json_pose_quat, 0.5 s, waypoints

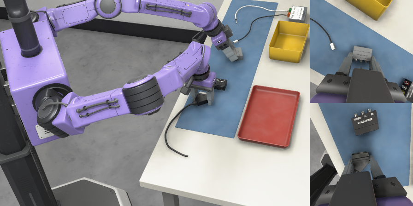R 552 -159 16, 9 9 -99, 72 -69 0, 46. L 752 25 19, 47 -15 -87, -32 -95 0, 51. Camera 89 -1322 1168, 18 71 -68, 94 -33 -10
{"right": {"position": [0.552, -0.159, 0.016], "rotation": [0.024, -0.918, -0.390, -0.060], "gripper": 0.046}, "left": {"position": [0.752, 0.025, 0.019], "rotation": [0.040, 0.955, -0.156, 0.250], "gripper": 0.051}}

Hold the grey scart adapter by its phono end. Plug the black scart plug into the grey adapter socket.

{"right": {"position": [0.552, -0.158, 0.085], "rotation": [0.024, -0.918, -0.390, -0.061], "gripper": 0.036}, "left": {"position": [0.752, 0.026, 0.088], "rotation": [0.039, 0.955, -0.155, 0.251], "gripper": 0.041}}
